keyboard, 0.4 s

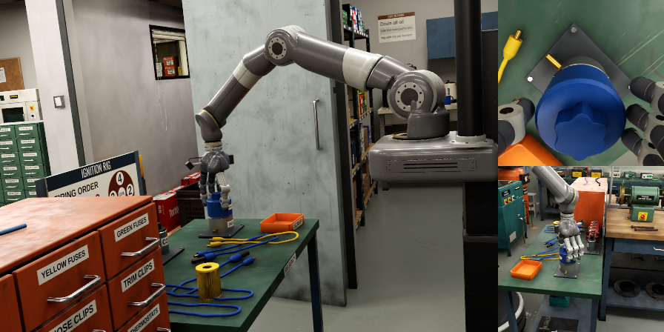R -138 394 1767, 0 100 0, -38 0 93, 94, tips 0 -60 176, 30 57 178, 0 57 178, -30 57 178. Base. Camera 502, -1 16 99, 100 9 0

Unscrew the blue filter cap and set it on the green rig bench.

> d1 f1 e46 x1
